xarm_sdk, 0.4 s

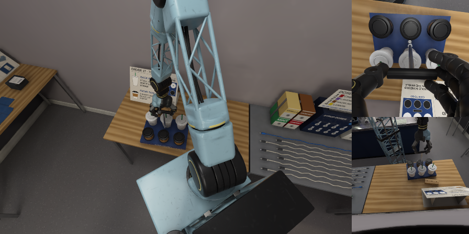R 547 -50 318, 4 0 -100, 64 77 2, 84, tips 0 -51 176, 30 40 177, 0 56 178, -30 39 177. Base. Camera 1 169 1176, 47 -26 -84, -49 -87 0
arm.set_servo_cartesian([546.7, -50.3, 317.8, 178.7, 1.5, 140.2])
arm.set_gripper_position(471)
arm.move_thumb(0.0, -51.4, 176.1)
arm.move_index(30.3, 39.5, 177.5)
arm.move_middle(0.0, 56.2, 178.3)
arm.move_ring(-30.3, 39.5, 177.5)
base.move(0.0, 0.0, 0.0)

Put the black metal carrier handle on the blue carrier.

arm.set_servo_cartesian([546.4, -50.0, 288.7, 178.7, 1.8, 140.2])
arm.set_gripper_position(388)
arm.move_thumb(0.0, -38.1, 175.0)
arm.move_index(30.3, 40.0, 177.5)
arm.move_middle(0.0, 38.2, 177.2)
arm.move_ring(-30.3, 39.1, 177.4)
base.move(-0.1, 0.0, 0.0)
